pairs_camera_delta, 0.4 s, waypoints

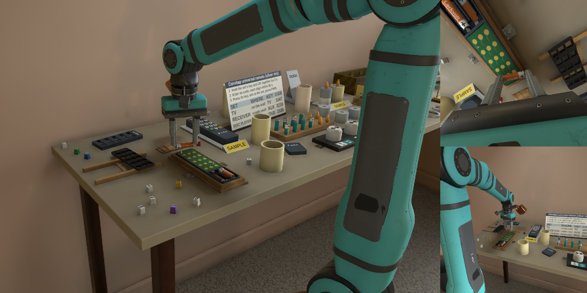R -96 -17 1063, -3 92 39, -95 10 -30, 48. Camera 470, 3 -92 -39

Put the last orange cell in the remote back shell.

position x=+44 y=+21 z=-46 rotation rx=+1.1 ry=-44.4 rz=-18.9 grip=-10
